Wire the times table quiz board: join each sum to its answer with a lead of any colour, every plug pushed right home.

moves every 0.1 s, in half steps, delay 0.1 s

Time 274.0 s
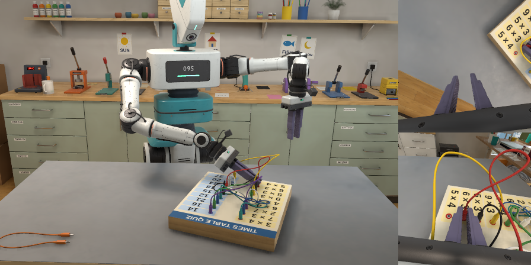C517 R559644563580553470465500406011e434595602 L598612604500600500418500442028e614545678

hold
hold
hold
hold
R493494503
R483484505
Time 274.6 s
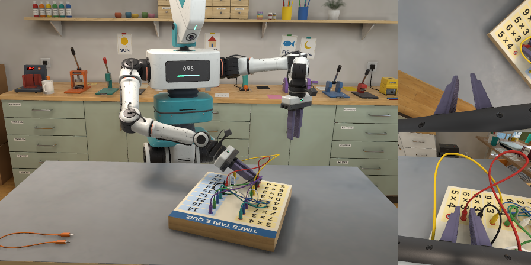C517 R559643563580553470465500406021e433595602 L598612604500600500418500442028e614545678

R469468509
R461454515503502501507
R451438519504506505500
R441428521508510508500e448472485
R426436525513516510500e444470487
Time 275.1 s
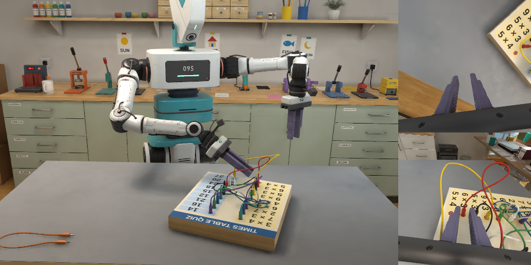C517 R550633566578554469463501407021e423593601 L598612604500600500418500442028e614545678

R410454530516522511500e441478495
R395478530516526513500
R384498524515526515500
R379512508514528513500
R381516490514530512500
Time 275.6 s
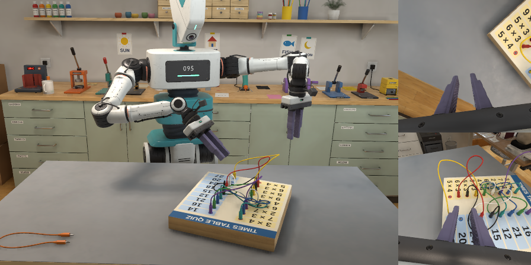C517 R524622574565566462444507417028e406588601 L598612604500600500418500442028e614545678

R382520474512530512500e435480517
R385522460512530512500e440476517
R385522451509532511500e441478521
R387522449507532512500
R388520446507532510500
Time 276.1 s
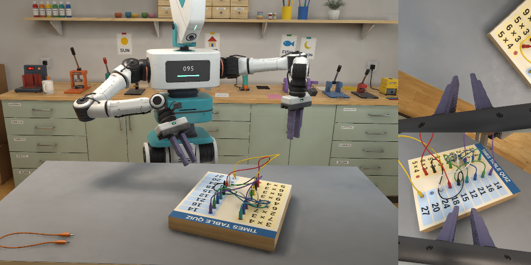C517 R488628565543577453420507440028e384583608 L598612604500600500418500442028e614545678

R388518446504534509500
R388520448502534510500
R388520448501532508500
R390518447499532507500e465480524
R389518445497534508500e468484522
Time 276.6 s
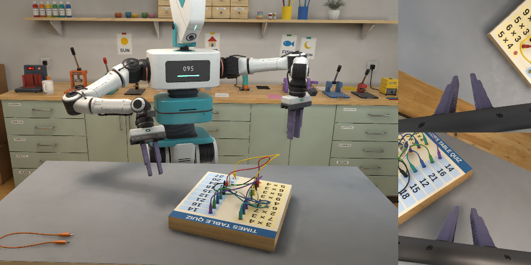C517 R460633552523581446406503465028e374580614 L598612604500600500418500442028e614545678

R388518446496534506500e475490522
R388520448496534506500e475492522
R390518447493532505500e481490517
R390520447492532506500e485494515
R388518448489532505500e488498514
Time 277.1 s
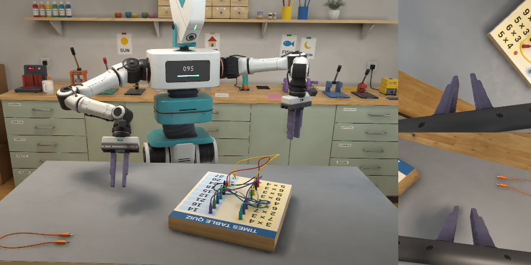C517 R429638537500580440400497496028e367576620 L598612604500600500418500442028e614545678

R388518448487532506500e491500510
R388518448486532504500
R391518449486530504500
R391518449485530504500
R390518447482528503500
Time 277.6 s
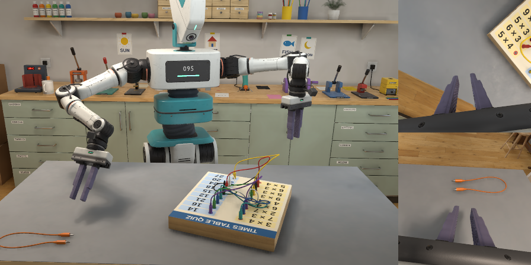C517 R398643523478572434404494527028e365577623 L598613604500600500418500442028e614545678

R390518447479528502500
R391518449481526502500
R401518453484520503500e518514486
R415516458487514501500e517500480
R441508469492508501500e514496483
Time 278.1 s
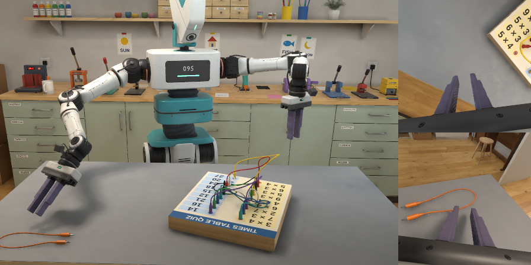C517 R365649508458559431414499551028e370581620 L598613604500600500418500442028e614545678

R464504483
R486504493
hold
hold
hold
hold
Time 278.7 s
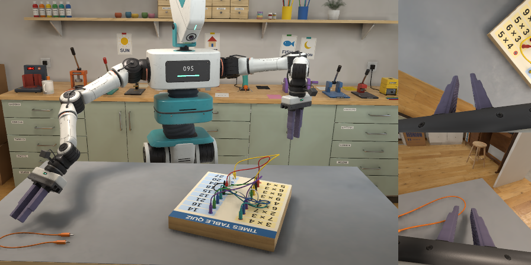C517 R358650505456557431415500553028e371581618 L598612604500600500418500442028e614545678

R488506477500496500500
R477514456500494500500
R481526460
R489534479500496500500
R496530491
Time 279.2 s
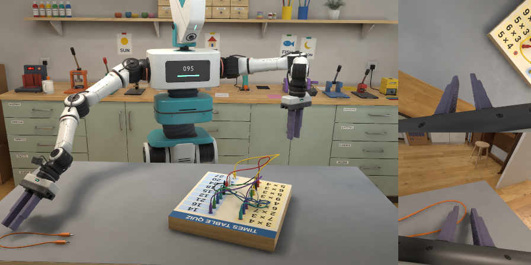C517 R354655497459558429414500550028e378585613 L598613604500600500418500442028e614545678

R499524498
R502514499
hold
hold
R500504500500500500473
hold
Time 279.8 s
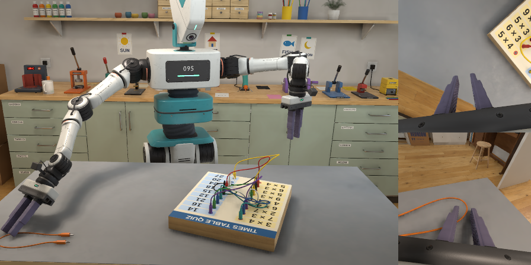C517 R354658497459557429413500550028e380586613 L598612605500600500418500442028e614545678

hold
hold
R498504501
hold
hold
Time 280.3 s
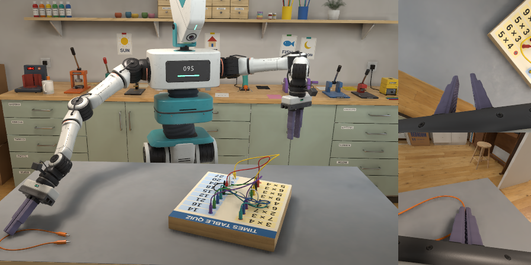C517 R354658497459557429413500550002e381586613 L598613605500600500418500442028e614545678

hold
R498498501502502499500
R499490503
R503478503503500497500
R505466502
